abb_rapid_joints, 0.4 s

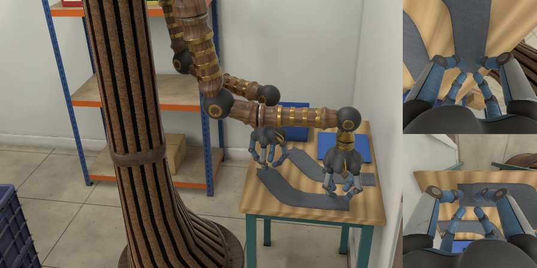R joints -12 5 39 86 -3 -91 -136, 533 -431 60, 0 0 -100, -33 94 0, 43, tips 0 -35 178, 28 0 177, 0 28 177, -28 0 177. L joints -59 7 2 83 0 -90 110, 361 -188 60, 0 0 -100, -60 -80 0, 37, tips 0 32 177, 25 0 176, 0 -25 176, -25 0 176. Torso joints 645. Base. Camera -151 -1576 1054, 16 85 -50, 97 -22 -7
T_ROB_R: MoveAbsJ [-12.4,5.5,38.7,86.4,-3.4,-90.7,-135.6], vmax, fine, tool0;
T_ROB_R: g_MoveTo 43.3;
T_ROB_R: Set_thumb [0.0,-34.6,178.1];
T_ROB_R: Set_index [28.3,0.0,177.3];
T_ROB_R: Set_middle [0.0,28.2,177.3];
T_ROB_R: Set_ring [-28.3,0.0,177.3];
T_ROB_L: MoveAbsJ [-59.2,7.2,2.5,82.9,-0.5,-90.0,109.9], vmax, fine, tool0;
T_ROB_L: g_MoveTo 37.1;
T_ROB_L: Set_thumb [0.0,31.9,177.1];
T_ROB_L: Set_index [24.8,0.0,175.9];
T_ROB_L: Set_middle [0.0,-24.7,175.9];
T_ROB_L: Set_ring [-24.7,0.0,175.9];
Set_torso [645.3];
Set_base [0.0,0.0,0.0];

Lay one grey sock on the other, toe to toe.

T_ROB_R: MoveAbsJ [-11.7,6.2,38.5,81.2,-3.9,-86.1,-135.9], vmax, fine, tool0;
T_ROB_R: g_MoveTo 45.6;
T_ROB_R: Set_thumb [0.0,-33.2,179.1];
T_ROB_R: Set_index [32.6,0.0,178.5];
T_ROB_R: Set_middle [0.0,32.6,178.5];
T_ROB_R: Set_ring [-32.6,0.0,178.5];
T_ROB_L: MoveAbsJ [-58.9,7.6,2.3,77.9,-0.4,-85.4,109.9], vmax, fine, tool0;
T_ROB_L: g_MoveTo 45.0;
T_ROB_L: Set_thumb [0.0,32.2,179.1];
T_ROB_L: Set_index [32.4,0.0,179.2];
T_ROB_L: Set_middle [0.0,-32.4,179.2];
T_ROB_L: Set_ring [-32.4,0.0,179.2];
